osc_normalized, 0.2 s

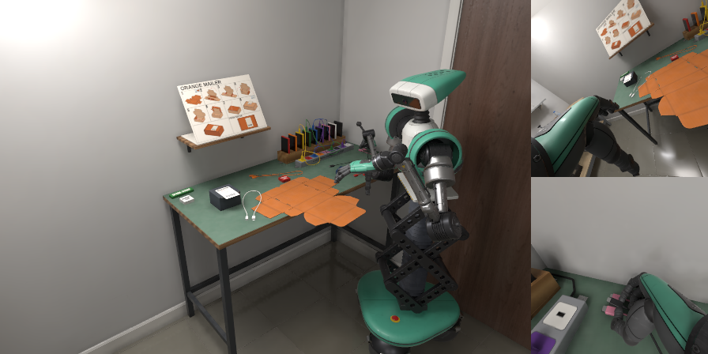R 136 -726 875, 37 -45 -81, -78 -62 -1, 2, tips 18 35 106, 18 59 107, 6 44 64, -10 42 57, -22 42 51. L 370 341 1129, 24 -13 -96, -84 46 -27, 96, tips 15 12 123, 21 -106 124, 4 -106 125, -13 -107 122, -28 -104 102. Base. Camera 599 1631 1763, 7 -91 -42, -100 -6 -4

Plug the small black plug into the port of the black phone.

[0.001, 0.000, 0.093, 0.000, 0.000, 0.000, 1.00, 0.001, 0.011, -0.005, 0.002, -0.007, -0.007, 0.000, 0.000, 0.000, 0.000, 0.000, 0.000, 0.000, 0.000, 0.000, 0.000, 0.000, 0.000, 0.000, 0.000, 0.000, -1.00, 0.000, 0.000, 0.000, 0.000, 0.000, 0.000, 0.000, 0.000, 0.000, 0.000, 0.000, 0.000, 0.000, 0.000, 0.000, 0.000, 0.000, 0.000]
